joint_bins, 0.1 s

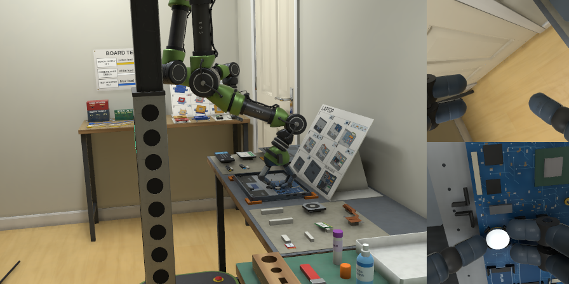R joints 16 -7 77 -10 -106 -15, 303 -302 814, 3 -1 -100, 100 0 3, 17, tips 0 -17 129, 12 17 131, -12 17 131. L joints 33 -22 116 9 -98 9, 351 370 973, 50 28 -82, -56 -61 -55, 51, tips 0 35 131, 12 -33 132, -12 -33 132. Torso joints 830. Base. Camera -182 -1850 1327, 16 97 -20, 98 -17 -4

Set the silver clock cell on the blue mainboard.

129 125 135 129 130 127 35 128 128 128 128 128 128 128 128 128 128 128 128 128 128 128 103 128 128 128 128 128 128 128 128 128 128 128 128 128
